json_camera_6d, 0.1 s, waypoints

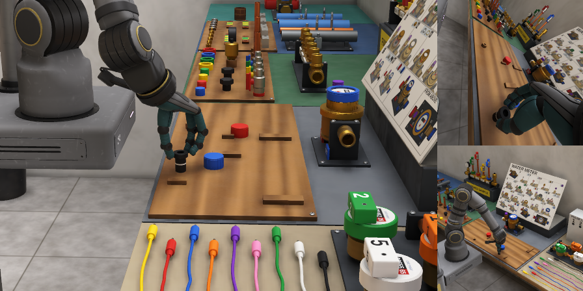R -63 7 1204, -1 94 33, 79 -20 58, 27, tips 13 19 104, 20 58 106, 6 59 105. Base. Camera 1264, 0 -95 -32
{"arm": {"position": [-0.063, 0.007, 1.204], "rotation": [-0.617, -0.262, 0.742, 0.787, -0.198, 0.584], "gripper": 0.027, "thumb": [0.013, 0.019, 0.104], "index": [0.020, 0.058, 0.106], "middle": [0.006, 0.059, 0.105]}, "base": [0.000, 0.000, 0.000]}

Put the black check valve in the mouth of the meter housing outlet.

{"arm": {"position": [-0.063, 0.009, 1.204], "rotation": [-0.610, -0.262, 0.748, 0.793, -0.196, 0.577], "gripper": 0.016, "thumb": [0.013, 0.024, 0.104], "index": [0.020, 0.051, 0.106], "middle": [0.006, 0.053, 0.105]}, "base": [0.000, 0.000, 0.000]}
